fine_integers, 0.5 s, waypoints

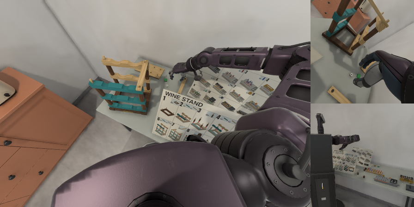R 475 -231 174, 10 -6 -99, 54 84 0, 38, tips 13 14 105, 20 64 106, 5 65 105, -8 34 55, -18 33 50. Base. Camera 112 -18 643, 44 -10 -89, -23 -97 0
47492,-23102,17428,8539,29071,-524,3820,1284,1378,10460,1984,6447,10579,504,6468,10502,-816,3420,5540,-1790,3259,4993,0,0,0

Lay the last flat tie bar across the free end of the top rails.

48494,-29456,4462,9734,28690,-628,3835,1246,1301,10413,1981,6514,10536,500,6490,10498,-818,3419,5544,-1766,3262,5003,10,12,3
